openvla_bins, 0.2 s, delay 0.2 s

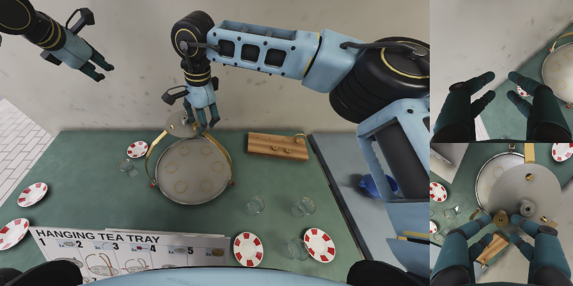R -39 -64 473, 0 61 79, -55 -66 50, 30, tips 18 -23 131, 19 23 131, -19 23 131, -19 -23 131. L -326 -218 454, 0 -4 100, 71 71 3, 21, tips 19 18 131, 19 -18 131, -19 -18 131, -19 18 131. Base. Head 0 52. Camera 635, 0 -61 -79

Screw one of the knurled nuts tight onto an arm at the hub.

128 128 128 128 128 128 47 128 128 128 128 128 128 128 128 128 128 128 128 128 128 128 128 128 128 47 128 128 128 128 128 128 128 128 128 128 128 128 128 128 128 128 128
